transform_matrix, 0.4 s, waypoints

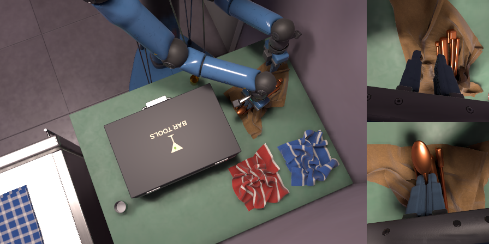R 426 171 38, 2 -6 -100, -96 -29 -1, 5. L 324 302 87, 18 1 -98, 98 1 18, 23. Base. Camera 674 -210 1339, -21 8 -97, 37 93 0
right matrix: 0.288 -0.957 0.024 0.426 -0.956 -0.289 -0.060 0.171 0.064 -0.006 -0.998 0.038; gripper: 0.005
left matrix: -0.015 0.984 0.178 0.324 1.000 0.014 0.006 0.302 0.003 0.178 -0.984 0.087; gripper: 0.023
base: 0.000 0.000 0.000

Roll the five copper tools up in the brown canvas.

right matrix: 0.287 -0.958 0.023 0.426 -0.956 -0.288 -0.059 0.171 0.064 -0.005 -0.998 0.037; gripper: 0.016
left matrix: -0.020 0.984 0.178 0.356 1.000 0.019 0.007 0.301 0.003 0.178 -0.984 0.087; gripper: 0.028
base: 0.001 0.000 0.000
